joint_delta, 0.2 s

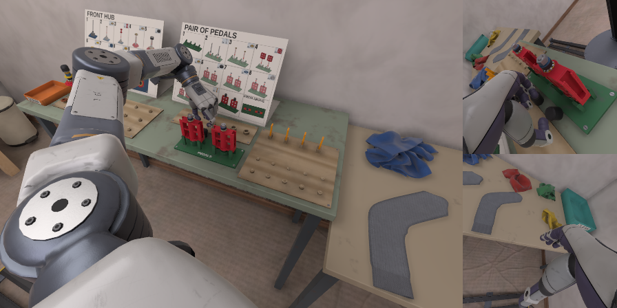R joints 62 101 -41 120 -89 72 -156, 425 -441 254, 0 0 -100, 100 0 0, 96, tips 15 -12 123, 21 106 124, 4 106 125, -13 107 122, -28 104 102. L joints 91 71 -115 46 146 -94 -120, 452 574 46, 0 -11 -99, -3 99 -11, 23, tips 16 -21 107, 16 -73 108, 6 -44 75, -10 -40 66, -22 -39 59. Torso joints 676. Base. Head 47 46. Camera 105 59 533, 47 51 -72, 74 -68 0

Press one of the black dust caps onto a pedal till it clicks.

R500500500500500500500500t500500500 L480522505535510563535499t500500500i500500500m500500500r500500500l500500499 B500500500
